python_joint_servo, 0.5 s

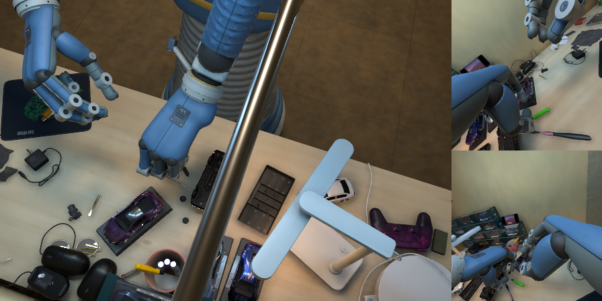R joints 102 60 49 125 -7 23 -24, 615 -132 237, 8 76 -65, 100 -6 6, 28, tips 26 48 198, 42 102 200, 11 102 200, -18 65 106. L joints 118 -12 18 111 16 38 -17, 640 18 84, 10 -2 -99, -96 27 -11, 8, tips 30 -51 176, 32 -99 178, 11 -70 119, -18 -65 107. Torso joints 327. Camera 1005 231 993, -44 -8 -90, -31 95 6
right.servo_j([1.774, 1.044, 0.856, 2.178, -0.117, 0.400, -0.427])
right.gripper.move(0.028)
right.move_thumb(0.026, 0.048, 0.198)
right.move_index(0.042, 0.102, 0.200)
right.move_middle(0.011, 0.102, 0.200)
right.move_ring(-0.018, 0.065, 0.106)
left.servo_j([2.068, -0.214, 0.310, 1.944, 0.280, 0.671, -0.301])
left.gripper.move(0.008)
left.move_thumb(0.030, -0.051, 0.176)
left.move_index(0.032, -0.099, 0.178)
left.move_middle(0.011, -0.070, 0.119)
left.move_ring(-0.018, -0.065, 0.107)
torso.move(0.327)

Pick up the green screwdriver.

right.servo_j([1.773, 1.044, 0.857, 2.177, -0.118, 0.397, -0.427])
right.move_middle(0.011, 0.101, 0.200)
right.move_ring(-0.018, 0.064, 0.106)
left.servo_j([1.954, -0.172, 0.325, 1.887, 0.261, 0.732, -0.367])
left.move_thumb(0.030, -0.050, 0.176)
left.move_index(0.031, -0.100, 0.179)
left.move_middle(0.011, -0.070, 0.120)
